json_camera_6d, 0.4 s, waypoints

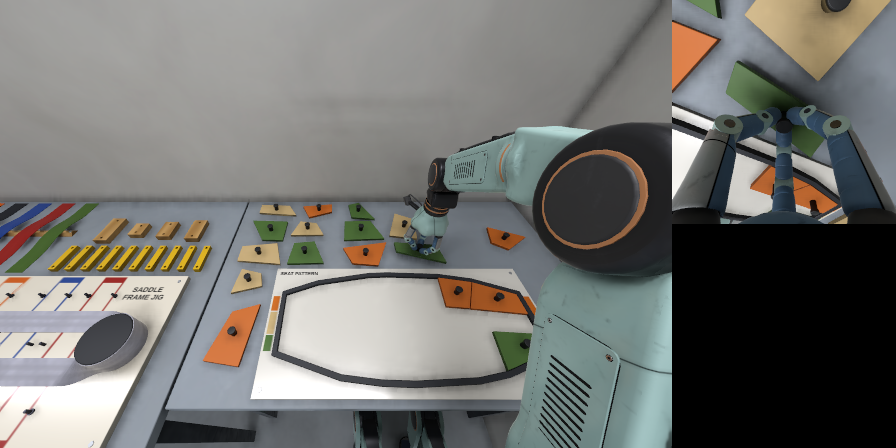R 250 67 671, 0 69 72, 100 0 0, 9, tips 0 -12 146, 10 6 146, -12 7 146. Base. Head 0 46. Camera 562, 0 -69 -72
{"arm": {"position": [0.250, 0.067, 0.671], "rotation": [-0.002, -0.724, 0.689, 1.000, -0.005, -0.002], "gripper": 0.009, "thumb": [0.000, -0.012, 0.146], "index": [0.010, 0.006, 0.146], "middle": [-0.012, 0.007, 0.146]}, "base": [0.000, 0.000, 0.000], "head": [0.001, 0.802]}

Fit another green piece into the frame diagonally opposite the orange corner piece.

{"arm": {"position": [0.223, 0.058, 0.628], "rotation": [-0.002, -0.725, 0.689, 1.000, -0.005, -0.002], "gripper": 0.000, "thumb": [0.000, -0.001, 0.141], "index": [-0.003, -0.002, 0.138], "middle": [0.001, -0.001, 0.139]}, "base": [0.000, 0.000, 0.000], "head": [0.000, 0.802]}
